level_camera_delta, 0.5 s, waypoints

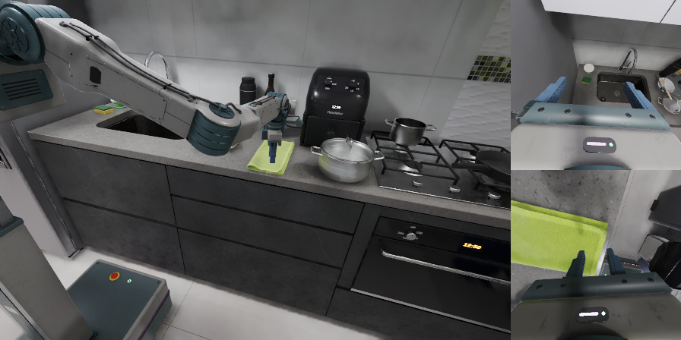R 80 443 823, 0 100 0, 1 0 -100, 40. L -958 -155 1101, 22 58 79, 96 0 -27, 110. Camera 1411, 2 52 85, 100 -3 0

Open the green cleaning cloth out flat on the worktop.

R506510497499458500497 L500500500
